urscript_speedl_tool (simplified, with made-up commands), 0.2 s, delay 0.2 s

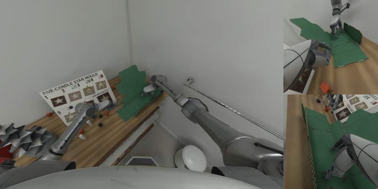R 49 714 545, -1 100 1, -100 -1 -4, 53, tips 11 4 134, 16 98 135, 7 47 81, -11 43 72. L -229 685 391, 33 94 5, -58 24 -78, 0, tips 27 -85 102, 31 -119 131, 6 -43 74, -11 -41 64. Base. Head 2 51. Camera 731, 0 78 63, 100 0 0

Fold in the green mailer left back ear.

right: speedl(in_tool([0.000, 0.000, 0.000, 0.00, 0.00, 0.00]), a=5)
right: rq_move(119)
right: set_thumb([0.000, 0.000, 0.000])
right: set_index([0.000, 0.000, 0.000])
right: set_middle([0.000, 0.000, 0.000])
right: set_ring([0.000, 0.000, 0.000])
left: speedl(in_tool([-0.080, -0.054, 0.058, 0.00, 0.00, 0.00]), a=5)
left: rq_move(255)
left: set_thumb([0.000, 0.000, 0.000])
left: set_index([0.000, 0.000, 0.000])
left: set_middle([0.000, 0.000, 0.000])
left: set_ring([0.000, 0.000, 0.000])
set_base([0.000, 0.000, 0.00])
set_head([0.00, 0.00])
